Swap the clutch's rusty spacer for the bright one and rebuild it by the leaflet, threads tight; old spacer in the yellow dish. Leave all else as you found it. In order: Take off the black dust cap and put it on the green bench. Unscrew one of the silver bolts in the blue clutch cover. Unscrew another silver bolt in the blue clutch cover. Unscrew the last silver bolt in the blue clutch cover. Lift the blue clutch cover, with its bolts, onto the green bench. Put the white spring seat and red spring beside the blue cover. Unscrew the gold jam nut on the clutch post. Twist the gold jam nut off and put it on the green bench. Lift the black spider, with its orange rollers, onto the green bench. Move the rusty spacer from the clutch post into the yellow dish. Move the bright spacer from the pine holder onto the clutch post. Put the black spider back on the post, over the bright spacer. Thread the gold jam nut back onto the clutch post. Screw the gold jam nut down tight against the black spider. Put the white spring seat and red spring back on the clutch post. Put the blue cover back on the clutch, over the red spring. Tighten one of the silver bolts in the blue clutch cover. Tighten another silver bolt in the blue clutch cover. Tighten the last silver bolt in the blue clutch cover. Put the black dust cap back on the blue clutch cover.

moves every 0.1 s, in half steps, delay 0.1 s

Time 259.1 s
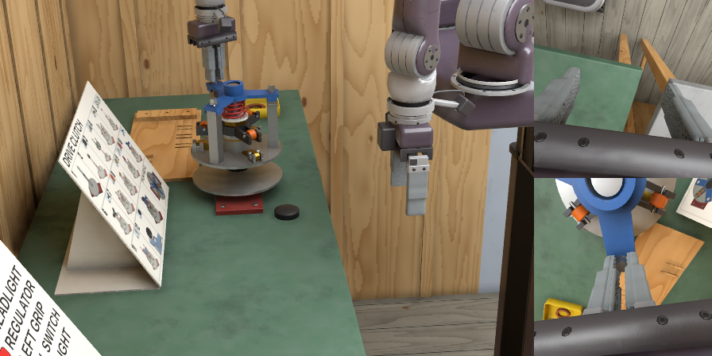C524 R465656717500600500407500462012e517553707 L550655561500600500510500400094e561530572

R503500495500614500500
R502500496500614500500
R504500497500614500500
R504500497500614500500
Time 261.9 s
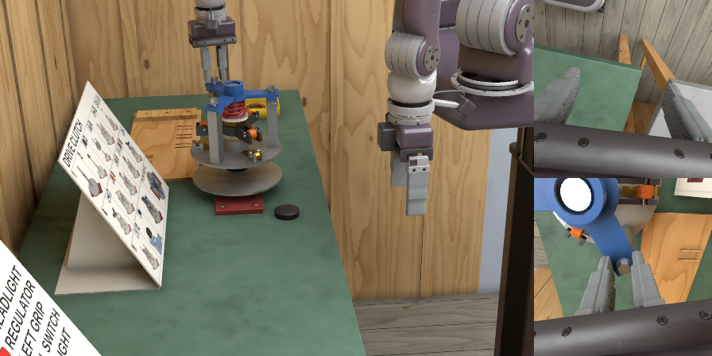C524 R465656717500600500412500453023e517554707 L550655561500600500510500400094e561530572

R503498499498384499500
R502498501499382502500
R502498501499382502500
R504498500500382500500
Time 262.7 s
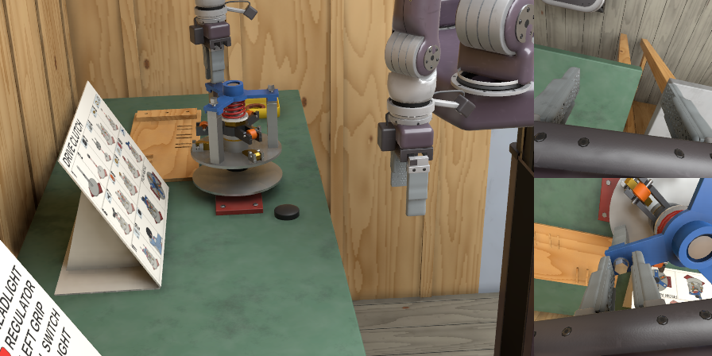C524 R465656717500600500552500415023e517554707 L550655561500600500510500400094e561530572

R503498499500382500500
R503498499499382502500
R502498501497382501500
R502498501500382500500
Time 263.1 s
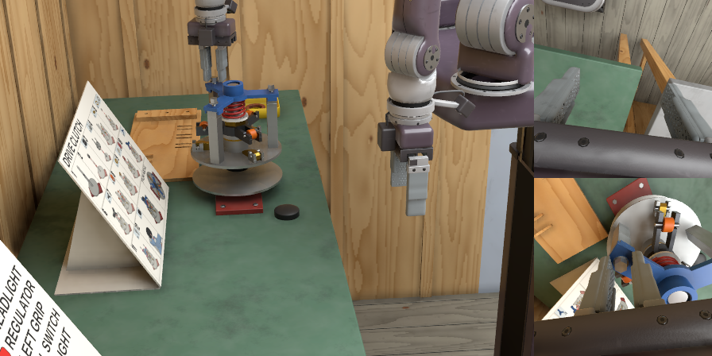C524 R465656717500600500599500486023e517553707 L550655561500600500510500400094e561530572

R502500501500390500500
R502500501500432500500
R502498501500476500477
R503498499499496502500
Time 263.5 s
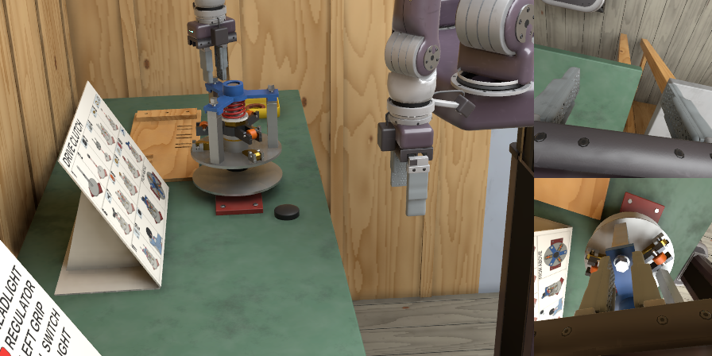C524 R465656717500600500583499556023e517554707 L550655561500600500510500400094e561530572

R503498499
hold
R503498499500508500500
R503498499500550500500
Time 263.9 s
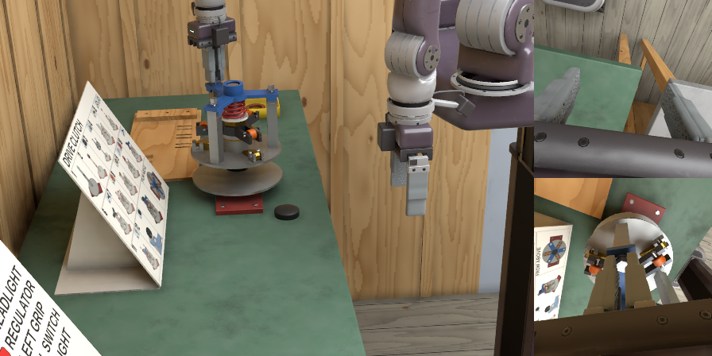C524 R465656717500600500582500557012e517554707 L550655561500600500510500400094e561530572

R503498499500592500500
R503498499500614500500
R504498500501616498500
R504498500501618498500
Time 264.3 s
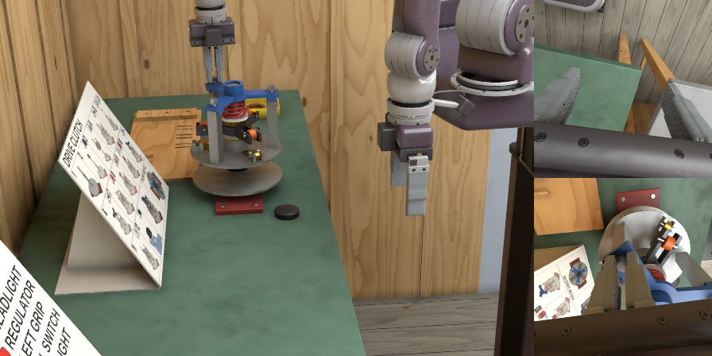C524 R465656717500600500600500504012e517553707 L550655561500600500510500400094e561530572

R504498500501618498500
R504498500501618498500
R503498499500616500500
R504498497500618500500
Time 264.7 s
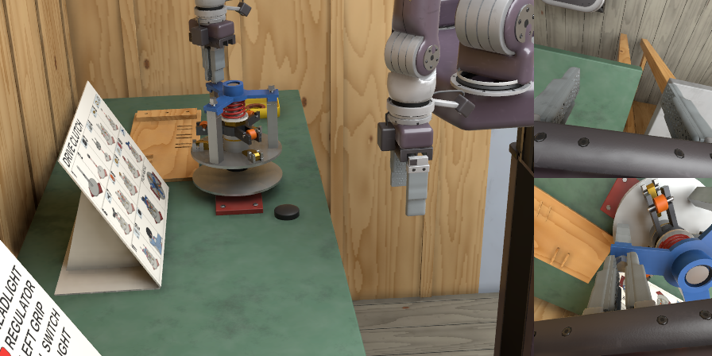C524 R465656717500600500567500426012e517554707 L550655561500600500510500400094e561530572

R504498497501618498500
R504498497501618498500
R504500497500618500500
R504500497500618500500
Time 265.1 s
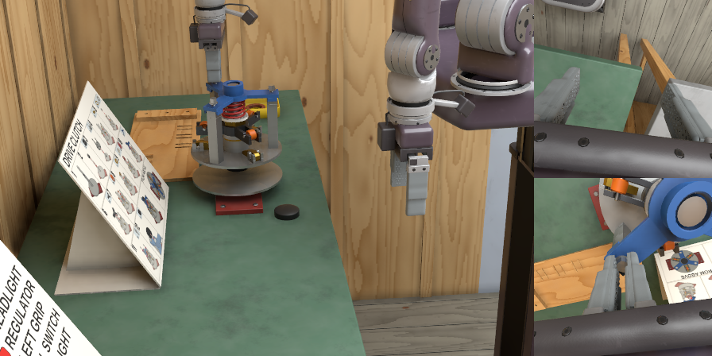C524 R465656717500600501486501401012e517554707 L550655561500600500510500400094e561530572

R504500497500618500500
R504500497500618500500
R505500496500618500500
R503500495500618500500
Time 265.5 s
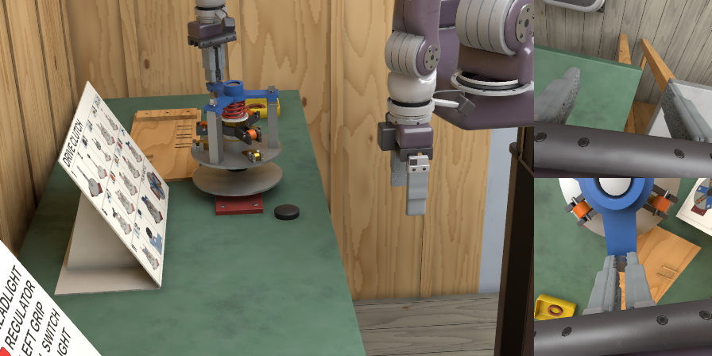C524 R465656717500600500410500456012e517554707 L550655561500600500510500400094e561530572

R503500495500618500500
R502500496500616500500
R502500496500618500500
R502500496500618500500
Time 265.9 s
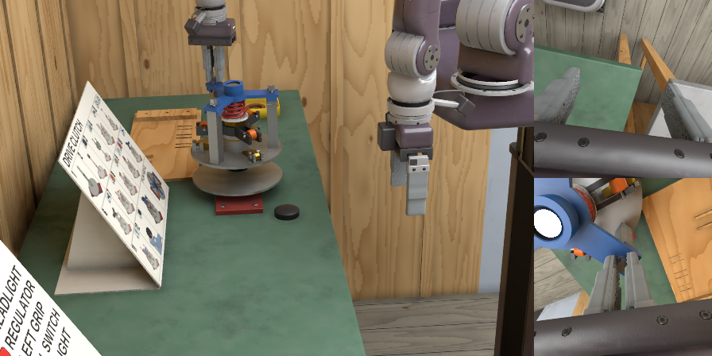C524 R465656717500600500405500531012e517554707 L550655561500600500510500400094e561530572

R502500496500618500500
R504498497500618500500
R504498497500608500500
R502498496500568500500
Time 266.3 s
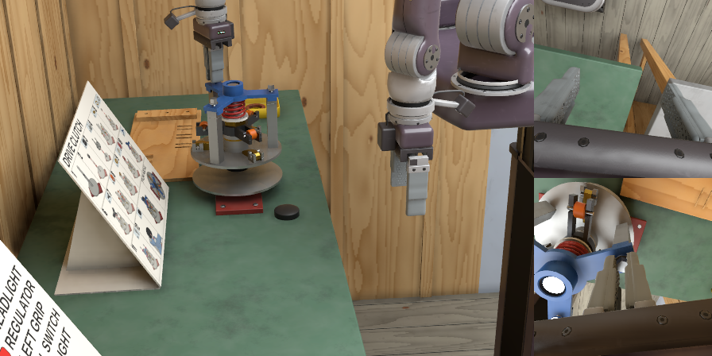C524 R465656717500600500463500593012e517554707 L550655561500600500510500400094e561530572

R502498496500526500500
hold
hold
R503498499498500499511
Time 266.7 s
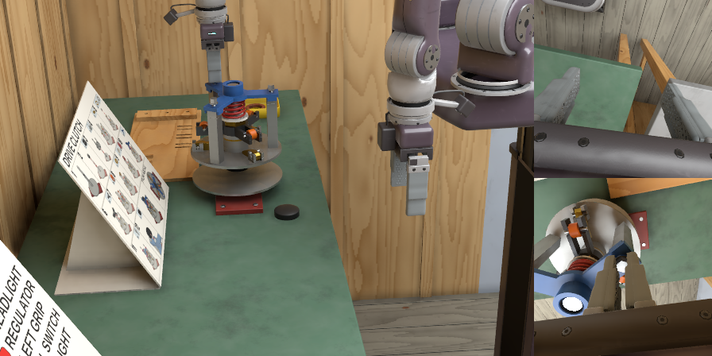C524 R465656717499600500493500600012e517554707 L550655561500600500510500400094e561530572

hold
R501498498500498500500
hold
R502498501500492500500
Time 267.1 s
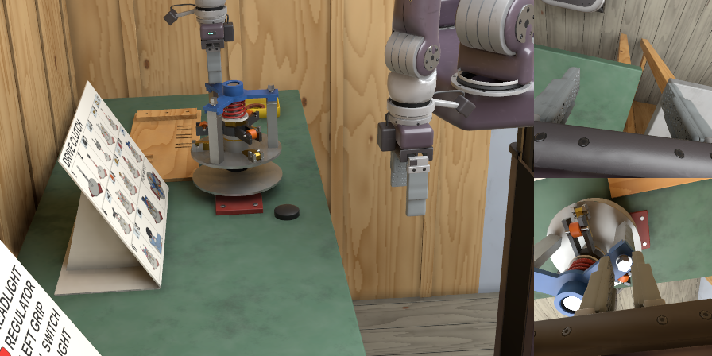C524 R465656717500600500492500600023e517554707 L550655560500600500510500400094e561530572

R502498501500452500500
R502498501500408500500
R502498501500386500500
R502498501499382502500
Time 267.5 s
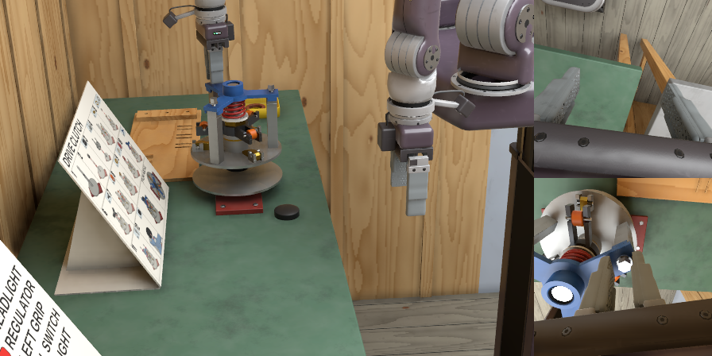C524 R465656717500600500450500586023e517554707 L550655561500600500510500400094e561530572

R503498499497382501500
R503498499498384499500
R502498501500382500500
R502498501499380502500
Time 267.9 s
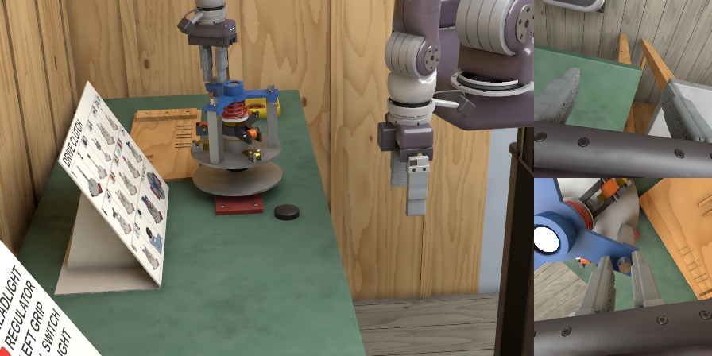C524 R465656717500600500404500528023e517554707 L550655561500600500510500400094e561530572

R503498499499382502500
R502498501500384500500
R502498501500382500500
R502500501498382499500
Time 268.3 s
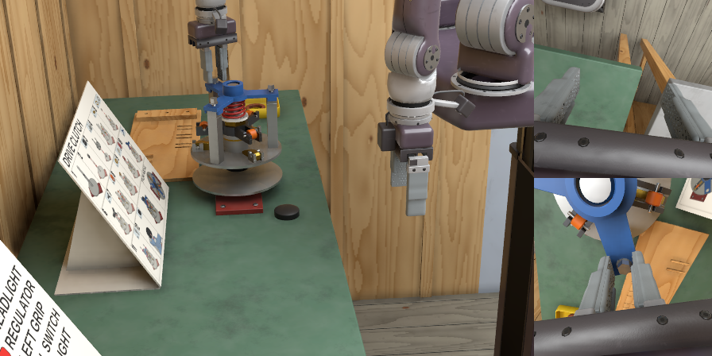C524 R465656717500600500417500444023e517554707 L550655561500600500510500400094e561530572

R503500499498382499500
R502498501500382500500
R502498501499384502500
R503498499499382502500
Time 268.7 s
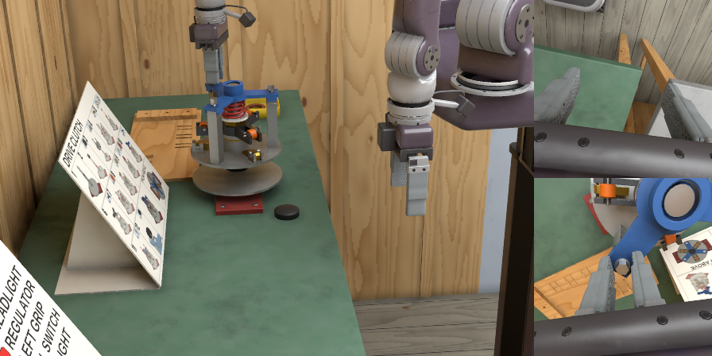C524 R465656717500600500501500400023e517554707 L550655561500600500510500400094e561530572

R503498499500382500500
R502498501500382500500
R502498501500382500500
R502498501500382500500
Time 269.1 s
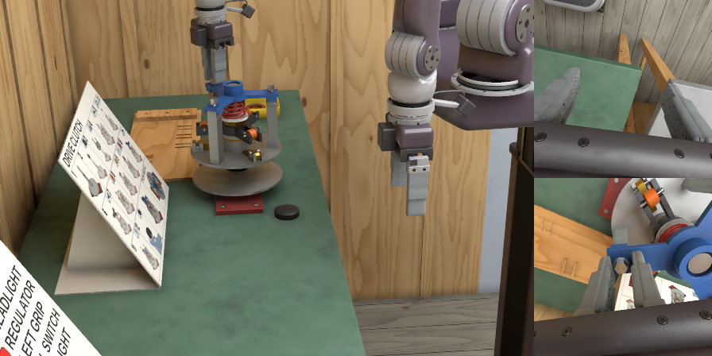C524 R465656717500600500577500436023e517554707 L550655561500600500510500400094e561530572

R503498499499382502500
R503498499499382502500
R502498501500382500500
R502498501500390500500
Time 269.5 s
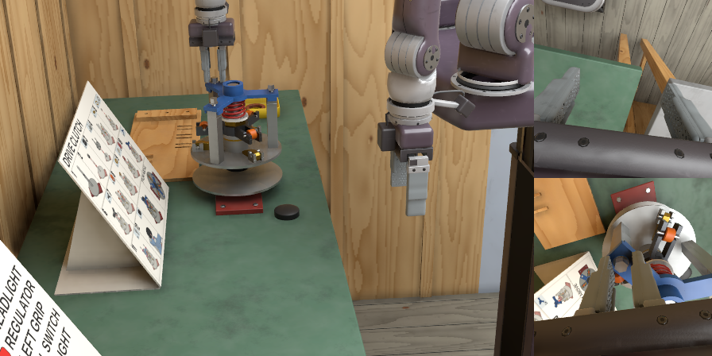C524 R465656717500600500600500507023e517554707 L550655561500600500510500400094e561530572

R502498501500432500500
R503498499500476500477
hold
hold
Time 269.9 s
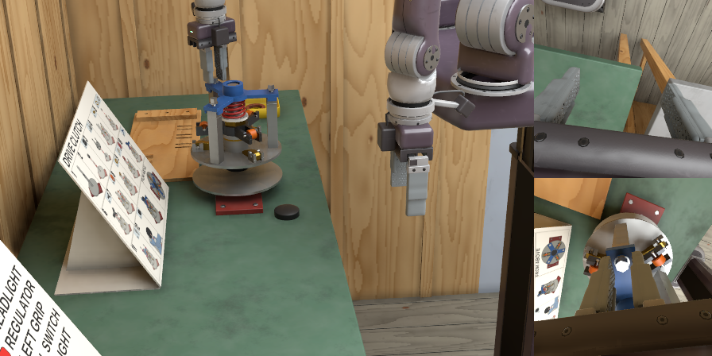C524 R465656717500600500582499557012e517554707 L550655561500600500510500400094e561530572

hold
R502498501499508502500
R502498501499548502500
R502498501500592500500
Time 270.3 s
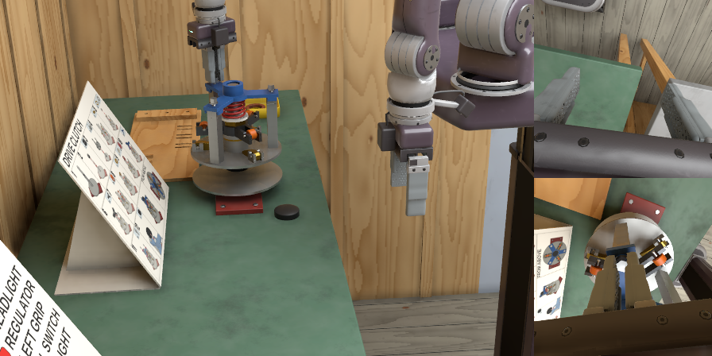C524 R465656717500600500590500544012e517554707 L550655560500600500510500400094e561530572

R504498502500614500500
R504498500500618500500
R504498500501618498500
R503500499501618498500
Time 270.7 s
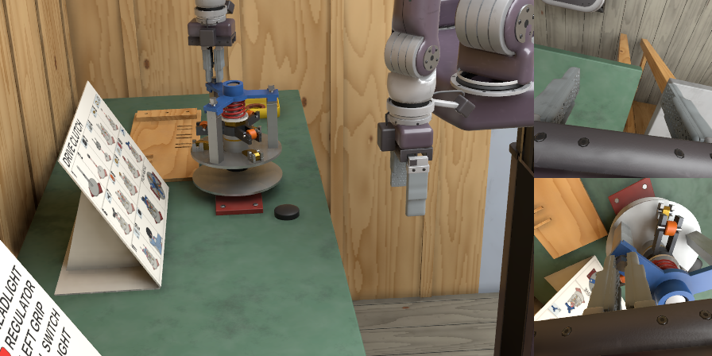C524 R465656717500600500592500461012e517554707 L550655561500600500510500400094e561530572

R503500499501616498500
R504500497500618500500
R505500498500618500500
R505500498500618500500
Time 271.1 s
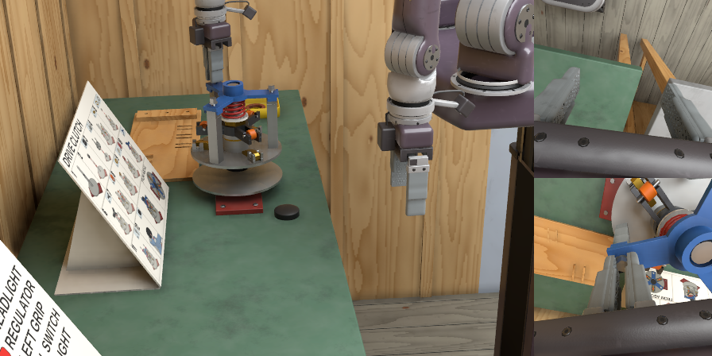C524 R465656717499600500539501408012e517554707 L550655561500600500510500400094e561530572

R504500497499618497500
R504500497499618497500
R505500496500616500500
R505500496500616500500
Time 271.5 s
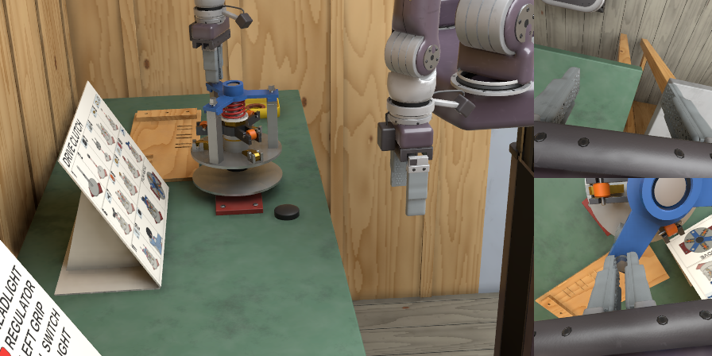C524 R465656717500600500446500416012e517554707 L550655561500600500510500400094e561530572

R505500496500618500500
R505500496500618500500
R505500496498618499500
R503500495498618499500
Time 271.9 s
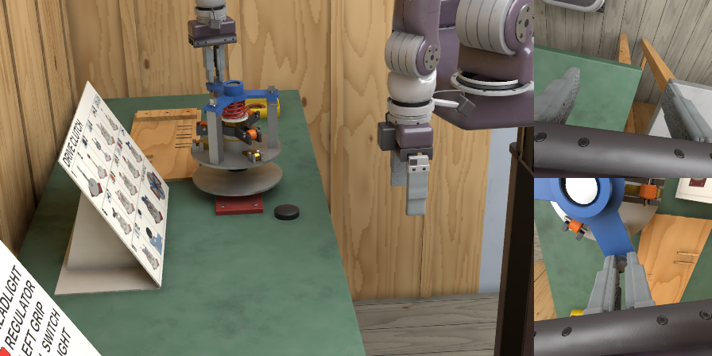C524 R465656717500600500401500488012e517554707 L550655561500600500510500400094e561530572

R503500495500618500500
R503500495501618498500
R504500497500618500500
R502500496500616500500
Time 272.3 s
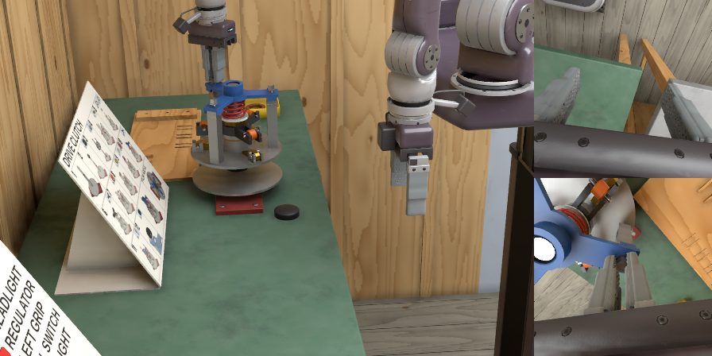C524 R465656717500600500420500560012e517554707 L550655561500600500510500400094e561530572

R502500496500616500500
R502500496500610500500
R504500497500570500500
R504500497500526500500
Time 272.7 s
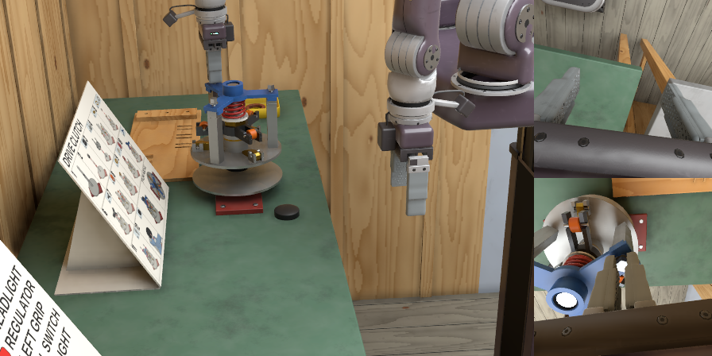C524 R465656717500600500491500600012e517554707 L550655561500600500510500400094e561530572

hold
hold
R503500499500498500511
hold
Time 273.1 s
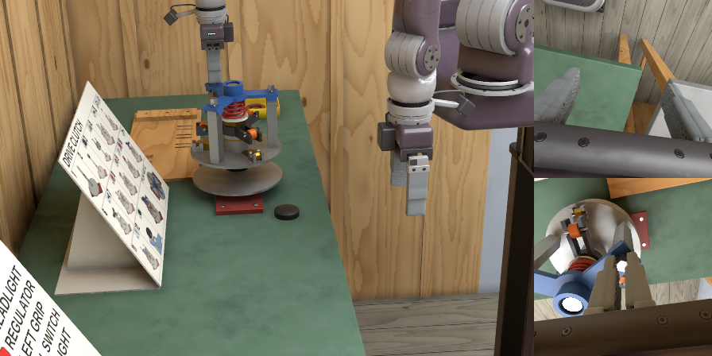C524 R465656717500600500493500600012e517554707 L550655561500600500510500400094e561530572

R501498498
hold
R502498501500492500500
R502498501500452500500
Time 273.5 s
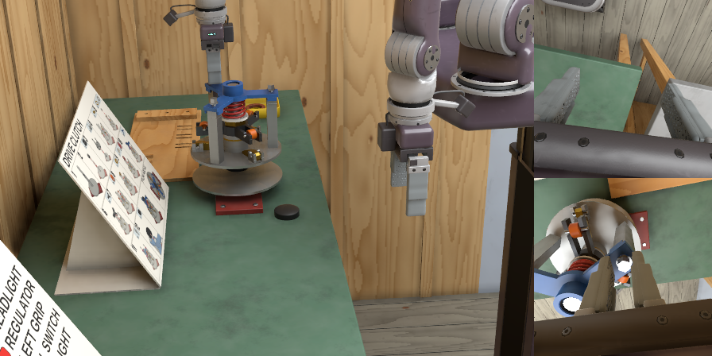C524 R465656717500600500492500600023e517554707 L550655560500600500510500400094e561530572

R503498499500408500500
R503498499500386500500
R502498501498382499500
R502498501498382499500
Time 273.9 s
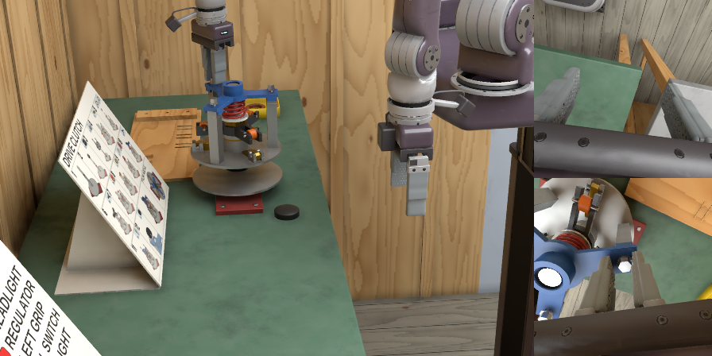C524 R465656717500600500424500565023e517554707 L550655560500600500510500400094e561530572

R502498501499382502500
R503498499499384502500
R503498499498384499500
R502498501498382499500
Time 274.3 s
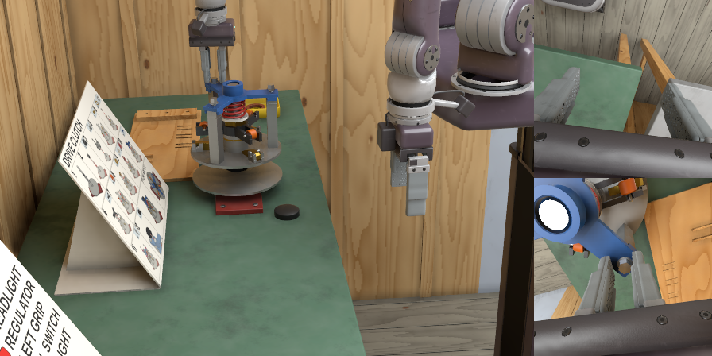C524 R465656717500600500400500495023e517554707 L550655561500600500510500400094e561530572

R502500501500382500500
R502500501500382500500
R503498499500382500500
R503498499497384501500
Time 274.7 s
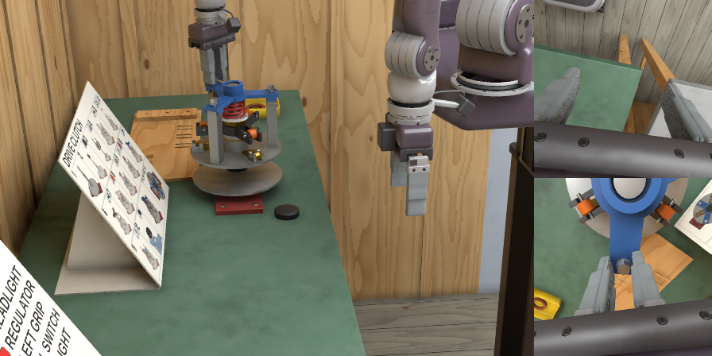C524 R465656717500600500440500420023e517554707 L550655561500600500510500400094e561530572

R503498499497384501500
R502498501500382500500
R502498501500382500500
R502498501500382500500
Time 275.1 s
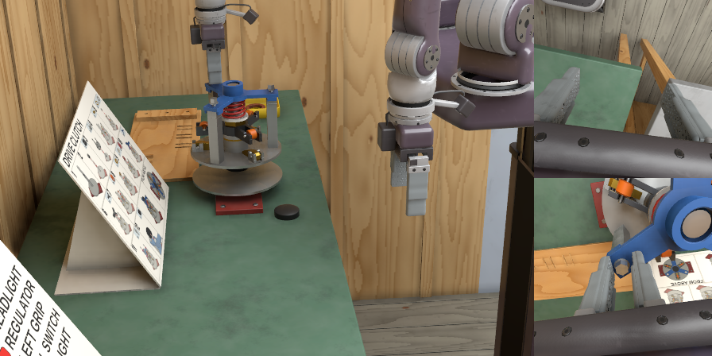C524 R465656717500600500523500403023e517554707 L550655561500600500510500400094e561530572

R502498501499382502500
R503498499499382502500
R502498501500382500500
R502498501500384500500
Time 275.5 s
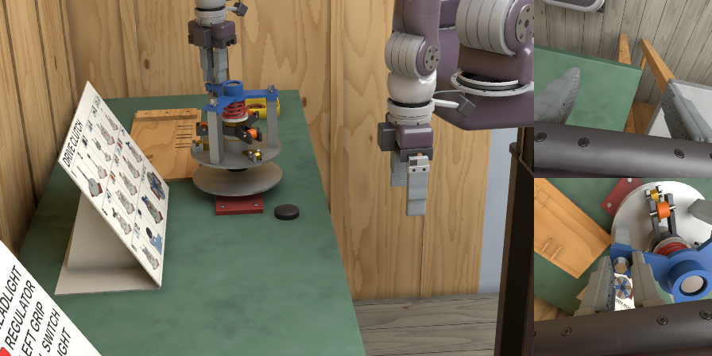C524 R465656717500600500589500455023e517554707 L550655561500600500510500400094e561530572

R502498501500382500500
R503498499499382502500
R503498499499390502500
R502498501500432500500
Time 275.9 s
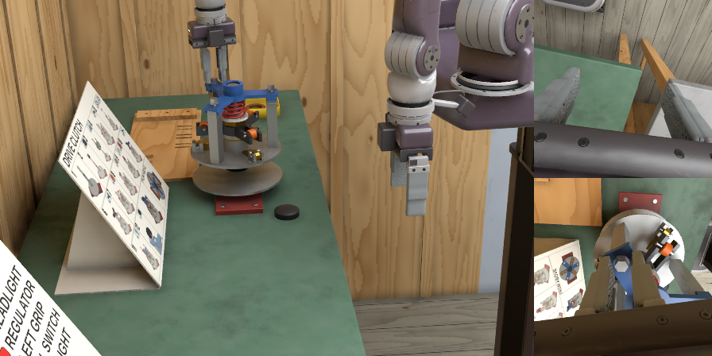C524 R465656717500600500588500547023e517554707 L550655561500600500510500400094e561530572

R502498501500474500477
hold
hold
hold
R504500500500510500500
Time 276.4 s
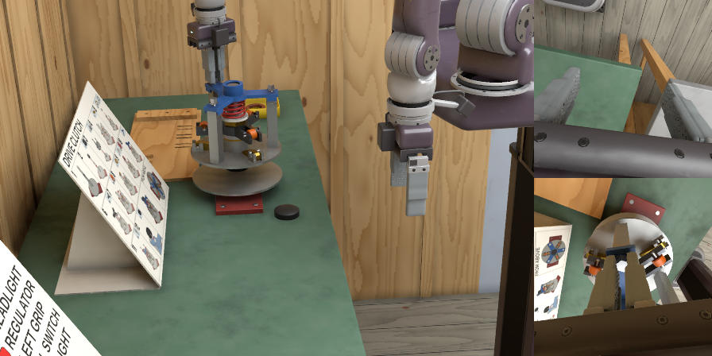C524 R465656717500600500582500557012e517554707 L550655560500600500510500400094e561530572

R504500500500550500500
R504500500500592500500
R504500500500614500500
R504500500500618500500
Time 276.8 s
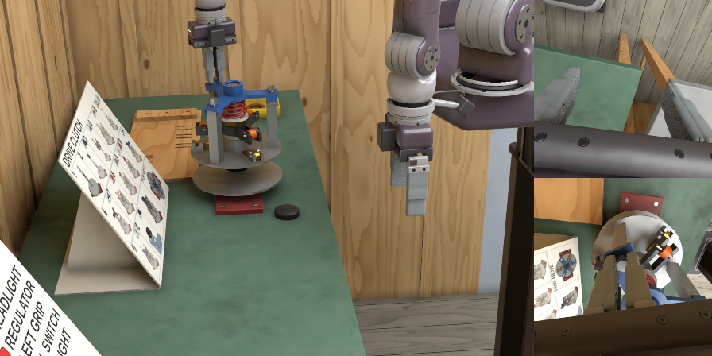C524 R465656717500600500597500525012e517554707 L550655561500600500510500400094e561530572

R503500499501618498500
R503500499501618498500
R503500499500618500500
R505500498500618500500
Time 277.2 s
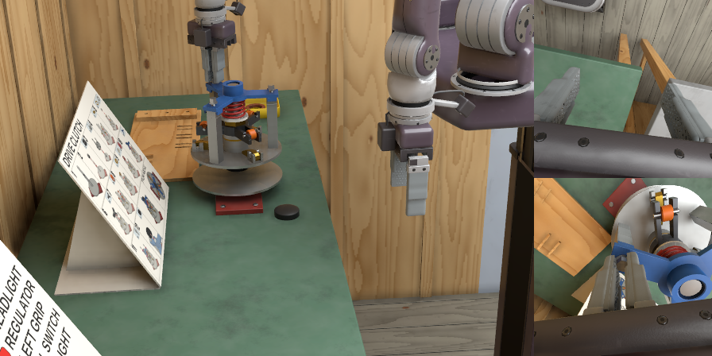C524 R465656717500600500581500442012e517554707 L550655561500600500510500400094e561530572

R505500498500618500500
R505500498500618500500
R504500497499618497500
R504500497499620497500
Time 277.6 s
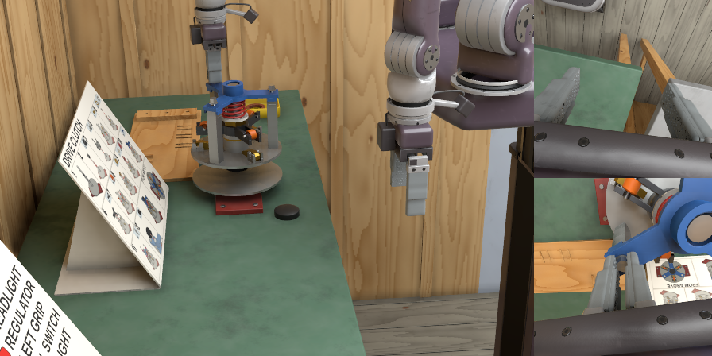C524 R465656717499600501509501400012e517554707 L550655561500600500510500400094e561530572

R505500496500618500500
R505500496500618500500
R505502496500618500500
R505502496498618499500
